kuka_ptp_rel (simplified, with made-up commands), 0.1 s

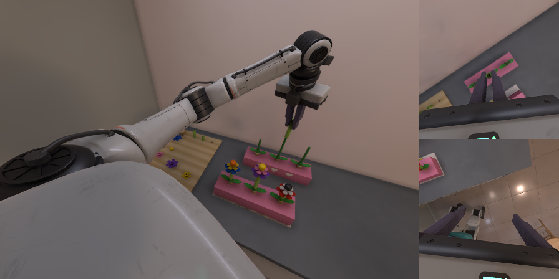R joints -29 130 54 112 128 -92 51, 366 -246 339, 0 0 -100, 0 -100 0, 128. L joints 81 29 -55 74 60 -101 35, 640 228 251, 34 0 -94, 1 -100 0, 14. Torso joints 391. Base. Head 51 40. Camera 124 66 550, 48 60 -64, 78 -63 0

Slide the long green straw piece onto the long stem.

L: PTP_REL {A1 -1.24, A2 0.32, A3 -0.12, A4 0.70, A5 -0.44, A6 0.86, A7 0.31}
L: GRIP(11.1)
